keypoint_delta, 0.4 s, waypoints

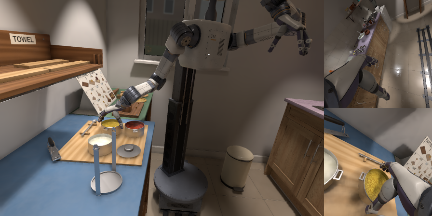R -250 435 885, -8 100 3, -95 -8 30, 96, tips 15 -22 118, 21 116 118, 4 117 120, -13 117 116, -28 114 95. L 500 -21 746, 0 100 0, -57 0 83, 96, tips 15 12 123, 21 -106 124, 4 -106 125, -13 -107 122, -28 -104 102. Base. Camera 495, 3 34 94, 100 -8 0

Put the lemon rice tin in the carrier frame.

R500514500500500500499500499t500500500i500500501m500500500l500500500 L500500500 B500500501
